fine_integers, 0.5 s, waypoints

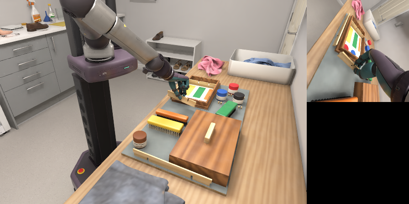R 393 231 890, 33 12 -94, -15 99 7, 0, tips 15 39 124, 24 54 125, 7 54 125, -10 43 56, -22 42 51. Base. Camera 963 -409 1359, -66 55 -51, 64 77 0
39310,23061,88988,-1983,27910,1339,21,1482,3888,12380,2355,5408,12532,694,5409,12530,-1008,4304,5582,-2198,4205,5072,0,0,0

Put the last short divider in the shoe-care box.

36661,34814,89344,-5597,27755,1802,0,1679,5124,11891,2197,4688,12258,557,4713,12154,-1039,4246,5588,-2160,4205,5065,18,-36,0
